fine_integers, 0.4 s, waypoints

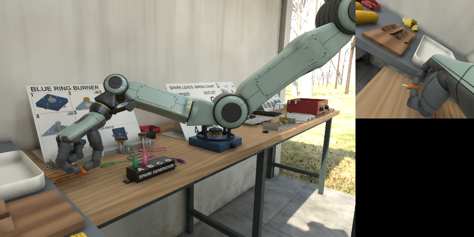R 756 267 908, -6 15 -99, 57 82 9, 0, tips 23 40 129, 26 65 130, 8 53 76, -13 50 68. Camera 381 761 1152, 22 -96 -17, -97 -22 0
75624,26661,90835,-8983,-28966,-1893,15,2288,4005,12863,2576,6540,13022,842,5320,7634,-1346,5016,6847

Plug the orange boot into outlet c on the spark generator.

74096,24718,95269,-8238,-32022,-1848,7,2375,5203,12351,2702,5554,12517,842,5336,7615,-1345,5192,6793
